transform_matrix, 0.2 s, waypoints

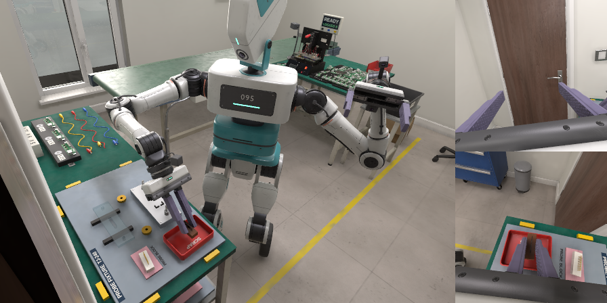R 581 -75 78, 30 53 -79, 87 -50 0, 21. L 371 363 405, 98 -20 -7, -19 -98 2, 128. Base. Camera 1069 112 716, -80 -15 -58, -23 97 7
right matrix: 0.398 0.865 0.304 0.581 0.684 -0.501 0.530 -0.075 0.611 -0.003 -0.792 0.078; gripper: 0.021
left matrix: 0.072 -0.195 0.978 0.371 0.003 -0.981 -0.195 0.363 0.997 0.017 -0.070 0.405; gripper: 0.128
base: 0.000 0.000 0.000

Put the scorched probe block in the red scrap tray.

right matrix: 0.404 0.861 0.309 0.578 0.681 -0.508 0.527 -0.075 0.611 -0.003 -0.792 0.067; gripper: 0.012
